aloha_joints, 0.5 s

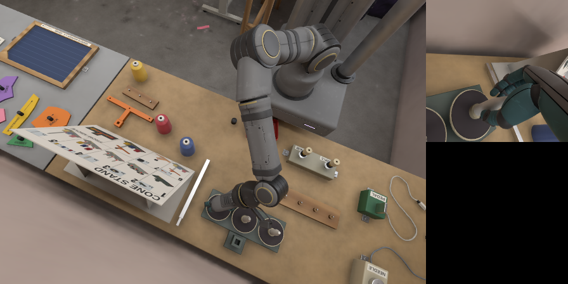R joints 43 63 62 97 78 -73 -65, 554 -70 80, 0 -1 -100, 51 -86 1, 25, tips 13 21 104, 18 58 105, 3 58 105. Torso joints 575. Base. Camera 620 -101 761, -35 -10 -93, -40 91 5
[0.758, 1.096, 1.078, 1.701, 1.366, -1.274, -1.139, 0.31, 0.013, 0.021, 0.104, 0.018, 0.058, 0.105, 0.003, 0.058, 0.105, 0.575, 0.000, 0.000, 0.000]

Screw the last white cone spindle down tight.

[1.116, 1.073, 1.141, 1.864, 1.412, -0.557, -2.231, 0.31, 0.014, 0.020, 0.104, 0.018, 0.058, 0.105, 0.003, 0.058, 0.105, 0.574, 0.000, 0.000, 0.000]
